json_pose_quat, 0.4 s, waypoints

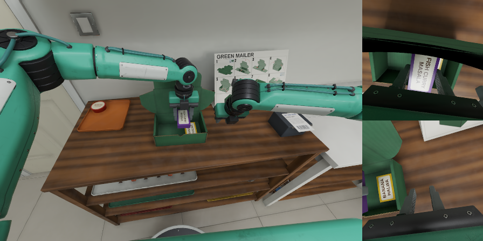R 543 -218 108, 43 -1 -90, -2 -100 0, 31. L 574 -53 109, 0 1 -100, -3 -100 -1, 54. Base. Head -5 45. Camera 137 -9 527, 70 -6 -71, -8 -100 0
{"right": {"position": [0.543, -0.218, 0.108], "rotation": [0.000, 0.976, -0.011, 0.219], "gripper": 0.031}, "left": {"position": [0.574, -0.053, 0.109], "rotation": [0.003, -1.000, 0.015, 0.001], "gripper": 0.054}, "base": [0.000, 0.000, 0.000], "head": [-0.081, 0.781]}

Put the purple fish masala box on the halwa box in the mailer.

{"right": {"rotation": [0.001, 0.976, -0.011, 0.216]}, "left": {"position": [0.577, -0.090, 0.050], "rotation": [0.000, -1.000, -0.004, 0.002], "gripper": 0.051}}
